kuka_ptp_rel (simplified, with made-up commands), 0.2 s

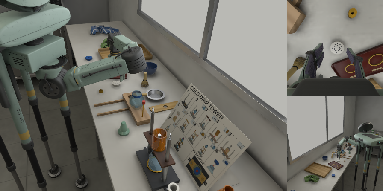R joints -24 107 -90 116 -74 83 48, 284 433 70, 0 -1 -100, -100 0 0, 69. Torso joints 610. Base. Camera 903 -628 785, -31 76 -57, 92 40 4

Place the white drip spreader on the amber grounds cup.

PTP_REL {A1 -1.68, A2 -0.42, A3 -1.00, A4 -0.96, A5 -0.65, A6 -0.46, A7 0.57}
